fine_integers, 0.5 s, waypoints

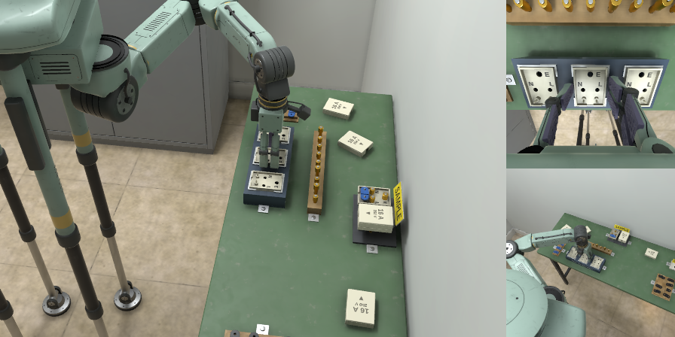R 591 -16 59, 0 0 -100, -17 -99 0, 59. Base. Camera 502 -1036 993, 3 72 -70, 100 -4 1
59133,-1621,5947,31291,-2716,-11,5950,0,0,0

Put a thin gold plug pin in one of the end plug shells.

59526,-2152,8635,31327,-2162,9,5951,-18,0,-1
